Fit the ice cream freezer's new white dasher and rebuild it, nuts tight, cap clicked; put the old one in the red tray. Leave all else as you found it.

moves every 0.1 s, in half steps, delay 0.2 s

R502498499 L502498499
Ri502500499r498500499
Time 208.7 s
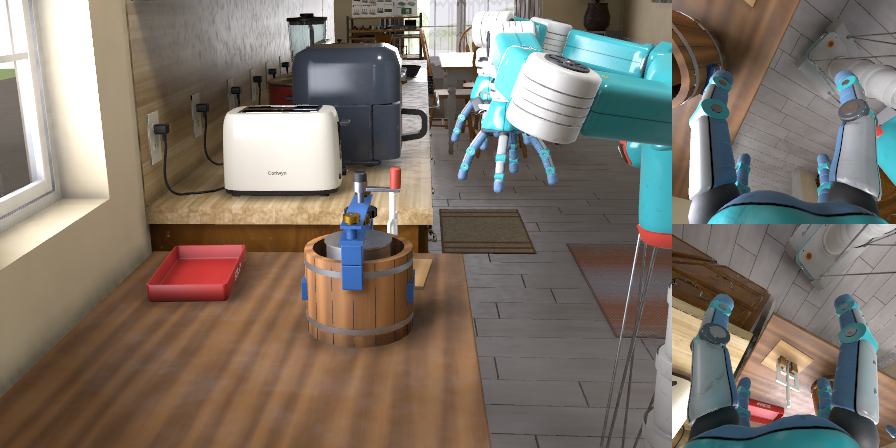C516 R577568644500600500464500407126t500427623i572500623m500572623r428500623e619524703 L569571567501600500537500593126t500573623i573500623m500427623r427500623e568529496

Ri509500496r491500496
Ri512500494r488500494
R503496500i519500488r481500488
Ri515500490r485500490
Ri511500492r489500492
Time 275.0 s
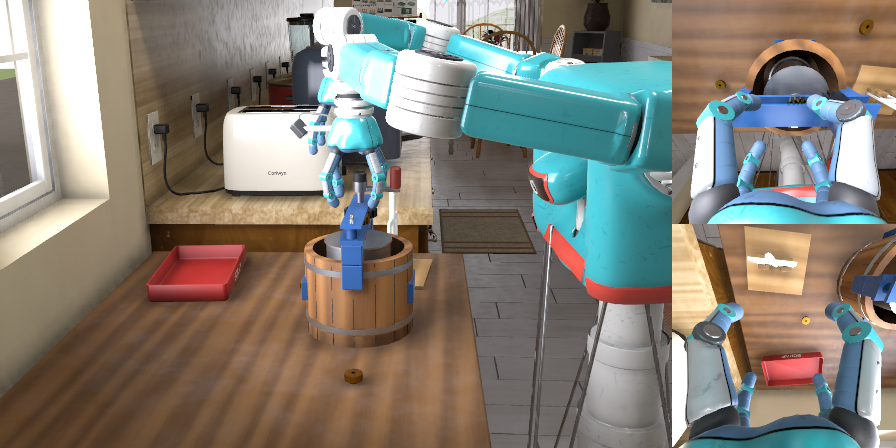C516 R501563615500600500421500439109t500439623i561500623m500561624r440500624e551522668 L506575551500600500440500580069t500541623i541500623m500459623r459500623e528525482

Rt500505500i489500500m500490500r511500500 L503534500t500497500i497500500m500503500r503500500
Rt500506500i489500500m500489500r511500500 L502532499t500492499i489500498m500511498r511500498
Rt500507500i488500500m500488500r512500500 L502526499t500497500i498500500m500503500r502500500
Rt500508500i488500500m500489500r512500500 L503512500t500490498i487500497m500514497r513500497
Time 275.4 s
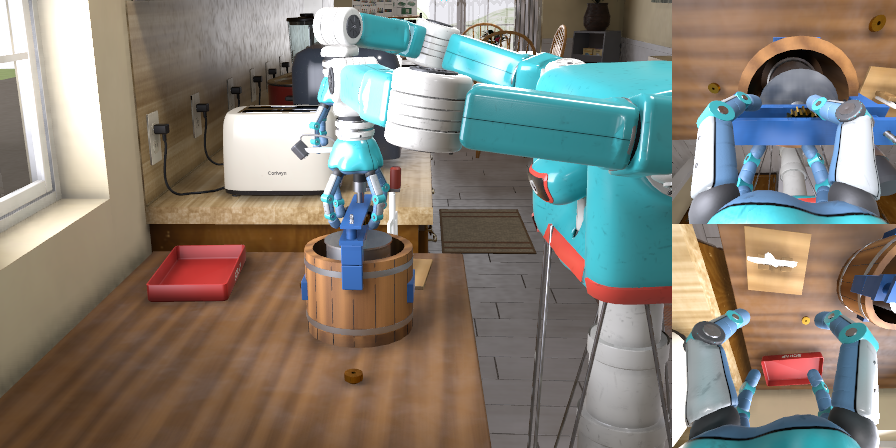C516 R501563615500600500421500439088t500447623i547500623m500549623r451500623e551522668 L506584551500600500440500580063t500538623i537500623m500462623r462500623e527530481

Rt500508500i488500500m500488500r512500500 L503502500t500502501i503500501m500497501r497500501
Rt500508500i488500500m500488500r512500500
Rt500510500i494500500m500494500r505500500 Lt500495499i493500499m500507499r506500499
Rt500512500i495500500m500494500r506500500 Lt500478492i471500489m500530488r529500489
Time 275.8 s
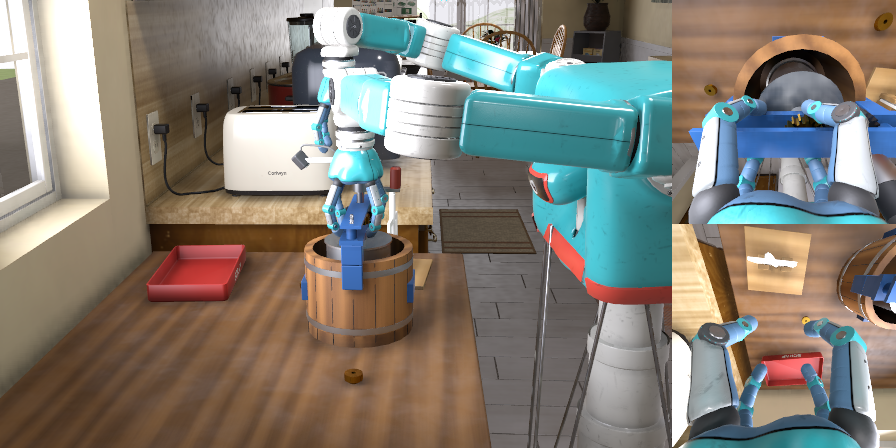C516 R501563615500600500421500439065t500457623i534500624m500535624r465500623e551522668 L507586551500600500440500580058t500536623i535500623m500465623r465500623e527531481

Rt500512500r504500500 Lt500466484i456500475m500545474r544500475
Rt500508497i485500495m500484495r516500495 Lt500466481i455500470m500545469r544500470
Rt500503500i499500500m500498500r502500500
Rt500501500m500501500 Lt500468482
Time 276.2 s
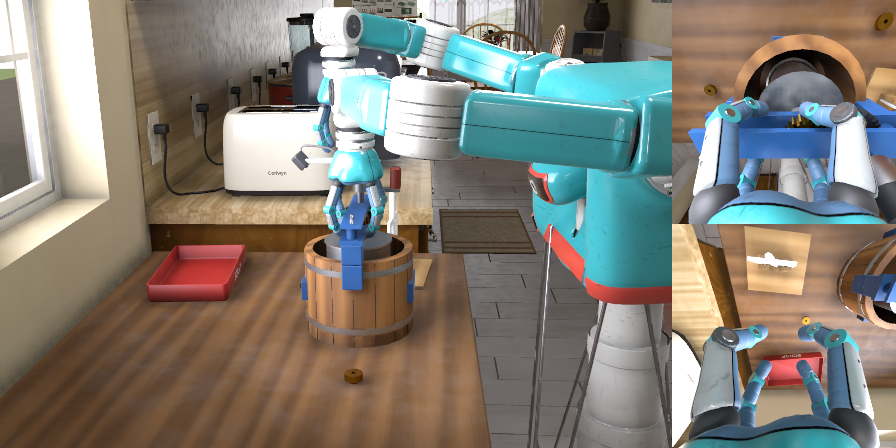C516 R501563615500600500421500439047t500469623i529500623m500530623r470500623e551522668 L507586551500600500440500580047t500531622i530500622m500470622r471500622e527532481

hold
hold
Rr499500500
hold
hold
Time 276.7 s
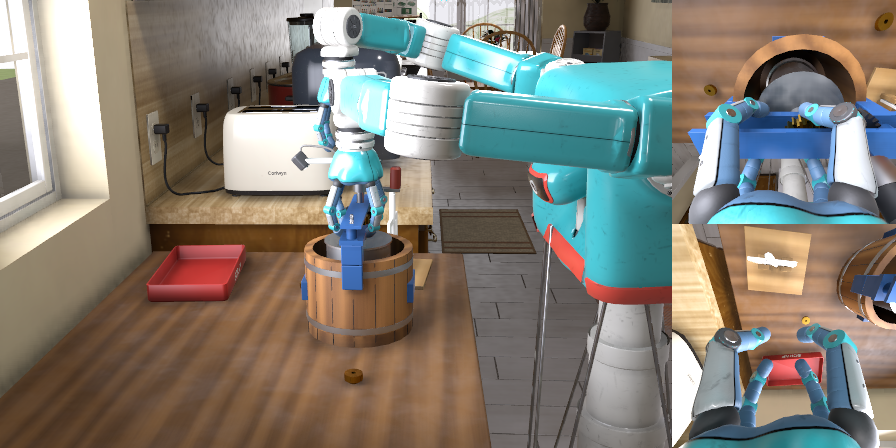C516 R501563615500600500421500439044t500471623i528500623m500528623r471500623e551522668 L507586551500600500440500580047t500530622i530500622m500470622r471500622e527532481

L503492500
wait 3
L502484499503500500500
L502474499506500501500
L503462500
L504448502
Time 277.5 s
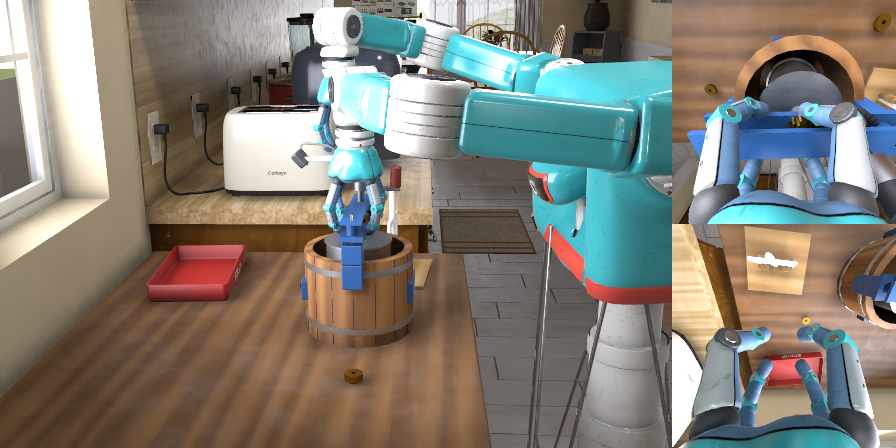C516 R501563615500600500421500439044t500471623i528500623m500528623r471500623e551522668 L506584551500600501440499580047t500530622i530500622m500470622r471500622e527531480

L503442500503500500500
R503498498 L503442498
R504498476 L503434488
R507496451 L503428475502500499500
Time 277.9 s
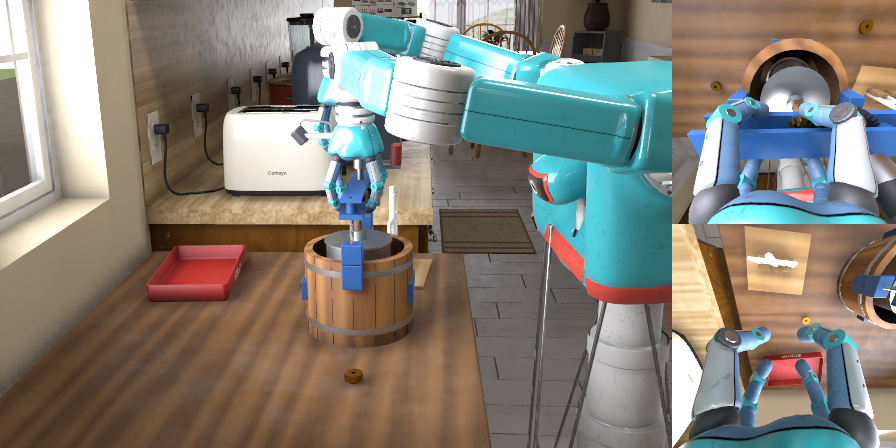C516 R501563615500600500421500439044t500471623i528500623m500528623r471500623e551522668 L507574551500600502440498580047t500530622i530500622m500470622r471500622e528525480

R510496426 L502444442
R512496406 L502468409
R512496396 L503486395
R512496396e461490431 L503492395
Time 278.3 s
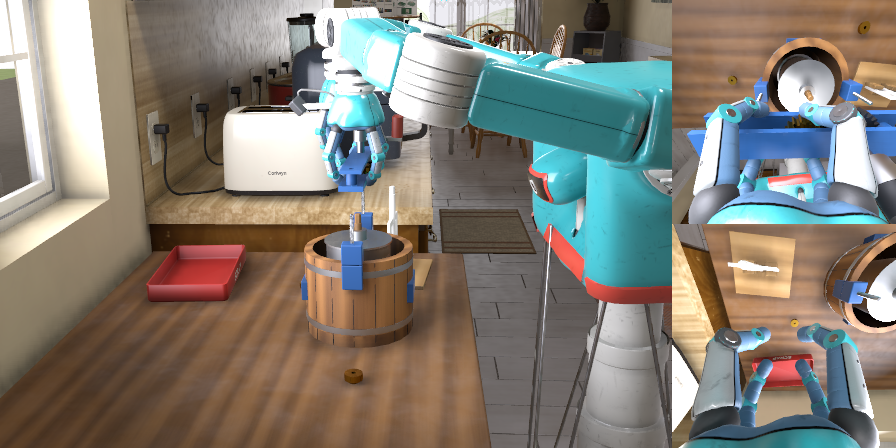C516 R503564603500600500421500439044t500471623i528500623m500528623r471500623e546522663 L507563542500600502440498580047t500530622i530500622m500470622r471500622e529520475

R512496399e466488428 L505494397
R513496400 L505494397e532500408
R513498398498500501500 L503494401e537498415
R512500399 L502492409
